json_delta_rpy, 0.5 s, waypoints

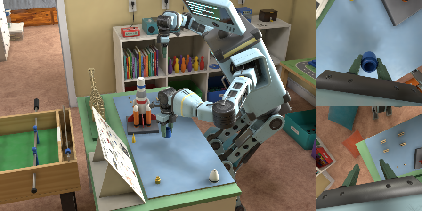R 417 -302 270, 0 0 -100, 0 100 0, 59. L 466 306 88, 0 0 -100, -73 -69 0, 41. Base. Camera 652 1841 1096, -8 -87 -48, -100 9 0

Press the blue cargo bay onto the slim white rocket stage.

{"right": {"position": {"x": 0.2, "y": -0.2, "z": -0.1}}, "left": {"position": {"x": 55.7, "y": -96.4, "z": 161.3}, "rotation": {"roll": -0.1, "pitch": 0.0, "yaw": 0.0}, "grip": 0.01}, "base": {"forward": -0.1, "left": 0.2, "turn_left": 0.0}}
